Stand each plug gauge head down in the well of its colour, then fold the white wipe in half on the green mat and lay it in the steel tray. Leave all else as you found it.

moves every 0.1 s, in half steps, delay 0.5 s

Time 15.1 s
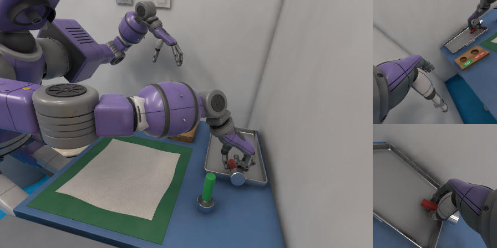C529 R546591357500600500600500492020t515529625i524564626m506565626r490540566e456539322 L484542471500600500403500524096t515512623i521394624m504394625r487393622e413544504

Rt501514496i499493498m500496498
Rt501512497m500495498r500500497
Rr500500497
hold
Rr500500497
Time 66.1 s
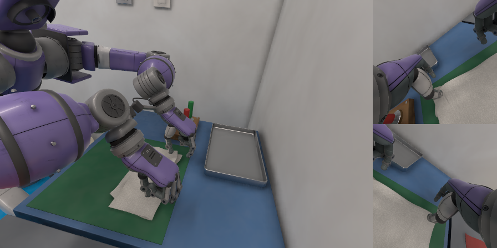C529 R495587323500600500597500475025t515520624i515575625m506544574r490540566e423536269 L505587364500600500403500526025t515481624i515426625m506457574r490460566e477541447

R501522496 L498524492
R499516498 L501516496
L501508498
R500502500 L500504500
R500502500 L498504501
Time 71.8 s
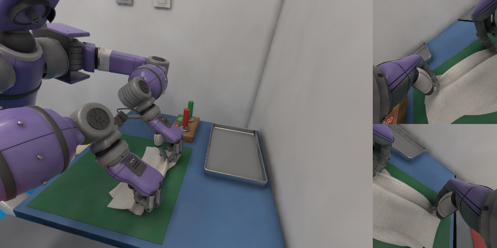C529 R487594323500600500597500475000t517540622i518554623m506544572r490540564e419540267 L497594364505600499403505525000t516461622i517447623m507456572r490460564e476547447

Rt501505498i501494498m500500497r500501497 Lt500499500i500502500m500500497r500499498
Rt500503499i500496499m500500497r500501497 Lt500499500i500501500m500499499
Rt500502500i500498500r500501498 Lt500500501m500500501r500499501
Rr500501500 Lt500499500m500500503r500500502
Rt501507498i501494498m500501500 Lt501495498i501506498m500500502
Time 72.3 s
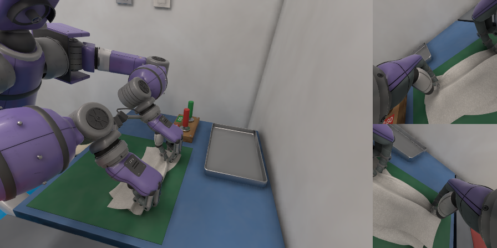C529 R486594323500600500597500475000t515540623i517554624m506544568r490540560e419540267 L497594364505600499403505525000t515461623i517447624m507456567r490460560e476547447

R500500500t501509497i501491497m500501499r500501500 L500500500t501491497i502510497m500500499r500500499
Rr500501499 Li502510496m500500497r500499498
R500498500m500500498r500501498 L500498500r500499497
Rm500500499 Lt501490497i501510496m500499497
R500496500t501510497 L500496500r500499498
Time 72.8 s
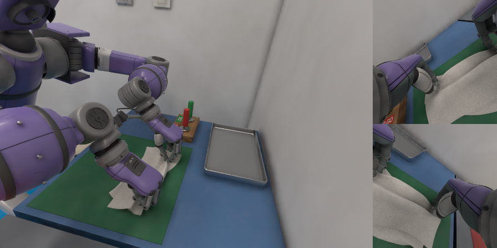C529 R486594323500600500597500475000t515539623i517554625m506544565r490542558e419540267 L497594364505600499403505525000t515461623i517447625m507456568r490459560e476547447

R500486500 L498486501e502486501
R498476501 L498474501
R492466502501500502500i502491497 L494466500501500504500
R489460505501500504500 L490462501503500510500
R487458506501500504500i502490496 L486458502503500512500
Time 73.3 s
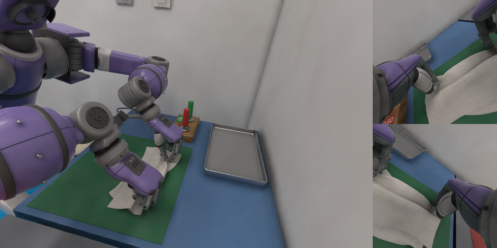C529 R486594323500600500597500475000t515539623i517553625m506545563r490543556e419540267 L497594364505600499403505525000t516461624i517447625m507456564r490458557e476547447

R487462506501500504500 L486462502503500512500
R490476503501500504500 L492476500
hold
L500500500501500502500
hold
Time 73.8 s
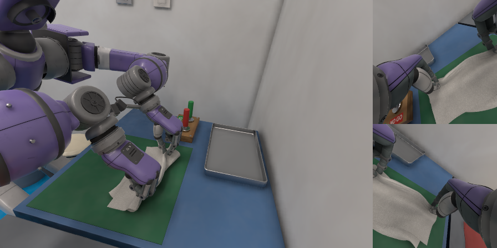C529 R485586324498600500597502475000t516539624i517553625m506545563r490543556e419537267 L495586364501600500403501525000t516461624i517447625m507455563r490457556e477542447

hold
R496480501501500502500 L498480501
R494456502501500504500 L494456502501500504500e502470499
R490434503501500504500 L490434503502500506500e501458498
R487424504502500506500 L487424504502500506500e500454494
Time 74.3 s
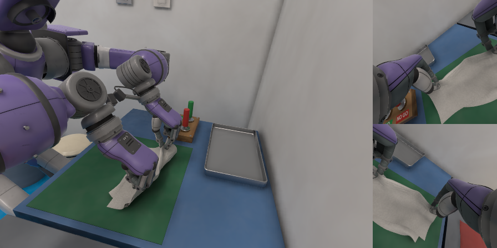C529 R483582324497600501597503475000t516539624i517553625m506545563r490543556e419534266 L494582364496600501403496525000t516461624i517447625m507455563r490457556e477539446

R478424504502500508500 L478424504502500506500
R469430507502500508500e494458502 L467430507502500508500
R451442510503500510500 L451444510503500510500e496458495
R435460514501500510500 L435460514503500510500e492450502
R428478516501500510500 L428476516503502510500
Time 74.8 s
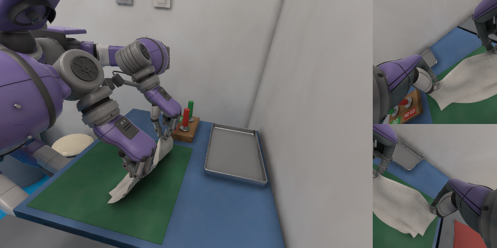C529 R481569325494600502597507475000t516539624i517553625m506545563r490543556e419528267 L491569365493600502403493525000t516461624i517447625m507455563r490457556e477532445

R428486516503500510500 L428484516503500510500e486448510
R437492514502500508500 L439492513502500508500
R455494509502500506500 L457494510502500506500
R477496507 L476498505
hold
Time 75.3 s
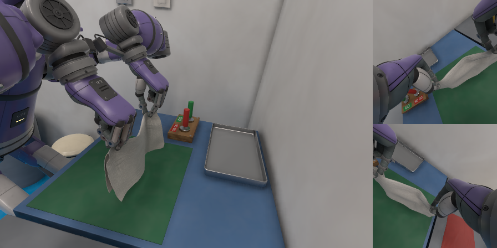C529 R467556328486599503596514475000t516539624i517553625m506545563r490543556e416520266 L477556368486599503404486525000t516461624i517447625m507455563r490457556e476521445

L500500500
hold
hold
hold
hold
